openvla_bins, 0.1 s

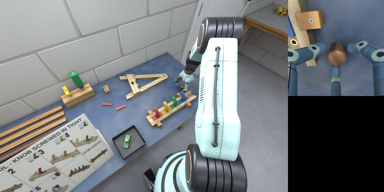R 279 -66 928, 0 58 82, 1 -82 58, 44, tips 0 -30 147, 26 15 147, -26 15 146. Base. Camera 760, 0 -58 -82

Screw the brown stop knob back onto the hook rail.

128 128 128 128 128 128 57 128 137 128 121 124 128 135 123 129 128 128 128
